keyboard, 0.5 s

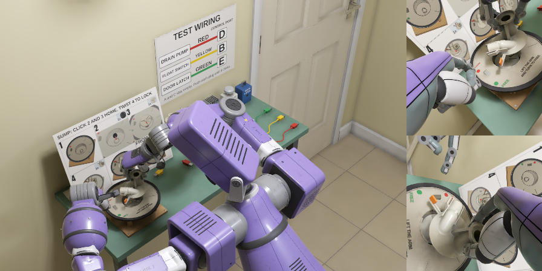R -241 1204 1256, 1 98 21, -100 1 3, 21, tips 15 27 124, 21 63 125, 4 64 125, -12 57 121. L -323 1214 1091, 19 98 -2, 31 -7 -95, 0, tips 32 -78 94, 29 -110 121, 5 -40 64, -10 -37 58. Base. Camera 1337, -1 63 77, 100 1 0

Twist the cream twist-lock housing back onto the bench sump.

R> a9 f10 s10 x15 thumb 0 -5 3 index 0 2 1 middle 0 2 1
